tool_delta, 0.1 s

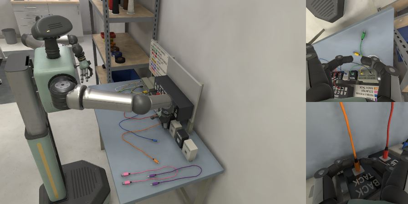R 138 985 1116, -5 91 42, -32 -41 86, 17, tips 0 -18 129, 23 103 129, 0 16 130, -23 101 130. L -442 871 1491, 36 92 -14, 15 9 98, 16, tips 0 18 129, 23 -101 131, 0 -16 130, -23 -103 129. Base. Camera 1020, 4 59 81, 100 -8 0

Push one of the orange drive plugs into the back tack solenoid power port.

R500500496500500500500t500500500i500500500m500500500r500503496 L500500500500500500499t500500500i500498498m500499500r500499500 B500500500
